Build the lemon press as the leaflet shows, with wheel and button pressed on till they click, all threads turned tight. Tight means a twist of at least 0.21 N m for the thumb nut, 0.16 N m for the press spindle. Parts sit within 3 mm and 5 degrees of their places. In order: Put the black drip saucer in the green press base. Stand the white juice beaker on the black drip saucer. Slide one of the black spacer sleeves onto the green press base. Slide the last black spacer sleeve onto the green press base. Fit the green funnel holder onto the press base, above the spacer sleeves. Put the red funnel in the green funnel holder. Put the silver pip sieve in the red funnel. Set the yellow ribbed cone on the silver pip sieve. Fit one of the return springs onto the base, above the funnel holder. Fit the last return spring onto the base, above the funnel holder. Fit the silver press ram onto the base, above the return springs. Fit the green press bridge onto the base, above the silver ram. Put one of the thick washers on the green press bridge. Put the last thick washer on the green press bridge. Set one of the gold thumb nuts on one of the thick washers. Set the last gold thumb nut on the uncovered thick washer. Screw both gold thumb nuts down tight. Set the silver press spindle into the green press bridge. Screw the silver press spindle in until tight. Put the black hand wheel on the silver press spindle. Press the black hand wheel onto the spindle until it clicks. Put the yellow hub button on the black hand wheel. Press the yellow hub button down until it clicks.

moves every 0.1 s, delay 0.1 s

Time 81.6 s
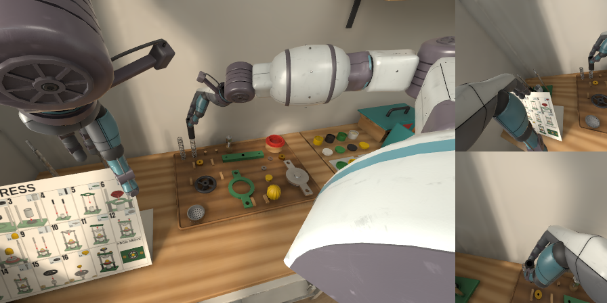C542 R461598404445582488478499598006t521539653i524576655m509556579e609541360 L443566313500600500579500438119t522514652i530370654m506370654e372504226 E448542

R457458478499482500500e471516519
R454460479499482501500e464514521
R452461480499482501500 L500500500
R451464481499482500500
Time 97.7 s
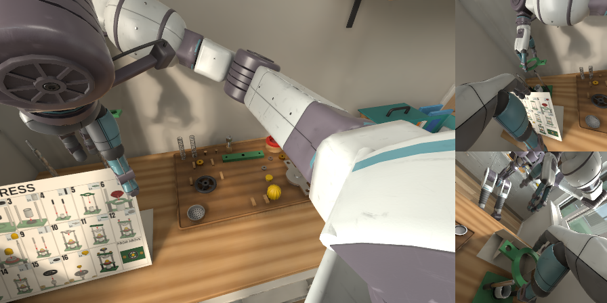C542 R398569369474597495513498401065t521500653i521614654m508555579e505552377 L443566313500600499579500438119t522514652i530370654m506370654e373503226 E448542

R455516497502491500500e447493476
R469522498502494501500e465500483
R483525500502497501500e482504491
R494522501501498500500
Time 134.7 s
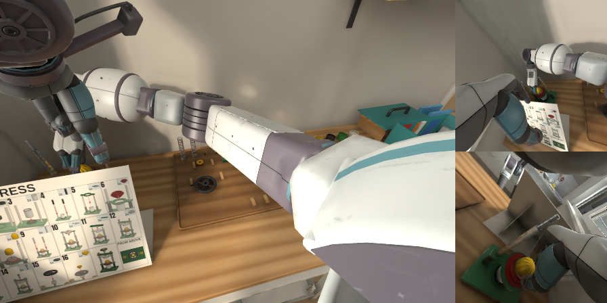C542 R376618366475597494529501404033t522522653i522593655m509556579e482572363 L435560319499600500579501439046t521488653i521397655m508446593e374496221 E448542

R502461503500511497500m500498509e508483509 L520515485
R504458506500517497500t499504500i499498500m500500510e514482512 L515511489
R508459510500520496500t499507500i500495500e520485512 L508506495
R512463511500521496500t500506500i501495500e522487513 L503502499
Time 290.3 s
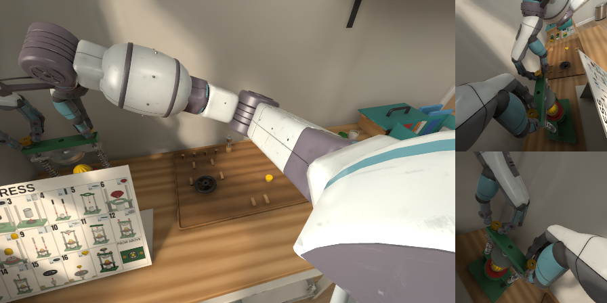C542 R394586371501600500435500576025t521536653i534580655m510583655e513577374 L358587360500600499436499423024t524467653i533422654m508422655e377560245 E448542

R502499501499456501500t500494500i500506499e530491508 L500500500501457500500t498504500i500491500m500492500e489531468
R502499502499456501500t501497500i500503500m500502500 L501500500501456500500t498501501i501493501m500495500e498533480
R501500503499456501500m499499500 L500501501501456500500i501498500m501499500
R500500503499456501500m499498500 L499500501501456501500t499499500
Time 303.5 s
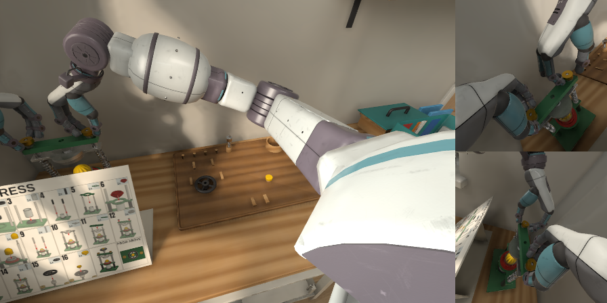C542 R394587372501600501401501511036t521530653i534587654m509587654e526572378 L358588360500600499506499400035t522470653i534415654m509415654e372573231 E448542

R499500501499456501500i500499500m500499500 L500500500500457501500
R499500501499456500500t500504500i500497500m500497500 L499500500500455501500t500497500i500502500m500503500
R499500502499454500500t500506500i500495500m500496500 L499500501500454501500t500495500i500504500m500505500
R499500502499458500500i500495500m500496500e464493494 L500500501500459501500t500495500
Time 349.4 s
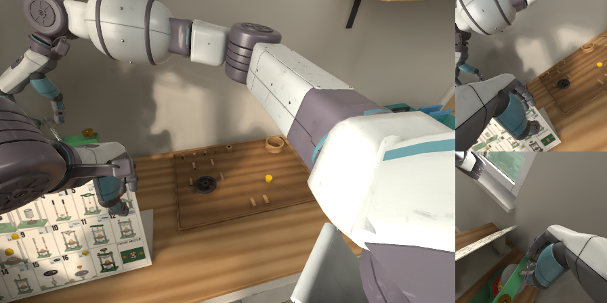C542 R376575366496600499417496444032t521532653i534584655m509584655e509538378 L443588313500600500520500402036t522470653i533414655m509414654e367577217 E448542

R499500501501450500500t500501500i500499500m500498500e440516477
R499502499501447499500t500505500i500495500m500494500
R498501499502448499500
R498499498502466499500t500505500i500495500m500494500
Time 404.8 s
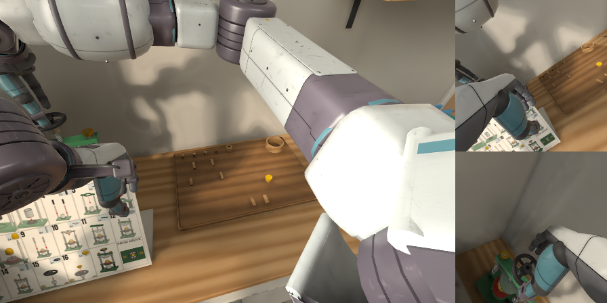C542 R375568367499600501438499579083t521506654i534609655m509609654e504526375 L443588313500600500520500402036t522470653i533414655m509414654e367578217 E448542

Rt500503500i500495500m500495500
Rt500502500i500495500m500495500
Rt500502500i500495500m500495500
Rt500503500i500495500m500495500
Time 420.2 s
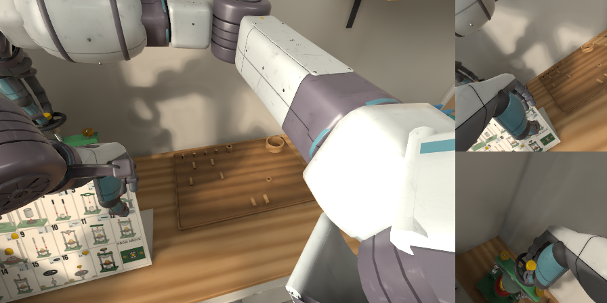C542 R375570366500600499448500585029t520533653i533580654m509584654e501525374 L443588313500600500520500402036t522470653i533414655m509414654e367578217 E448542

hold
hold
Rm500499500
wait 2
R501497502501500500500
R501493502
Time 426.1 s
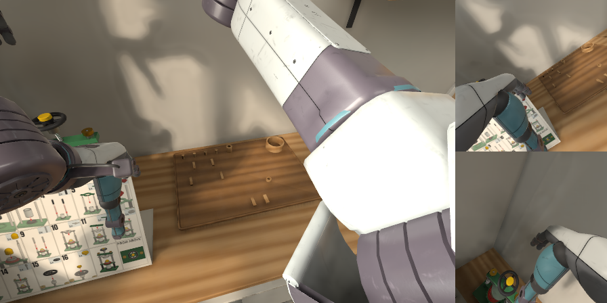C542 R376529366497600501448498585119t521487652i534629653m509631654e500507369 L443588313500600500520500402119t521514652i534371654m509370654e367578217 E448542

hold
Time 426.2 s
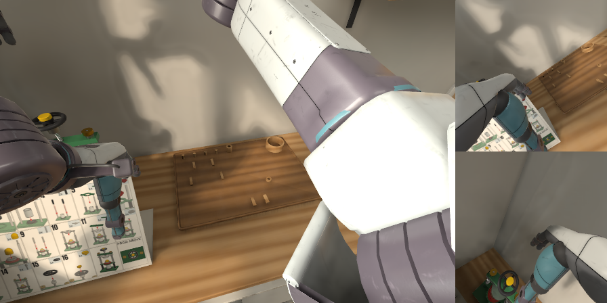C542 R376529366497600501448498585119t521487652i534629653m509631654e500507369 L443588313500600500520500402119t521514652i534371654m509370654e367578217 E448542

hold
hold
hold
hold
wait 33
done
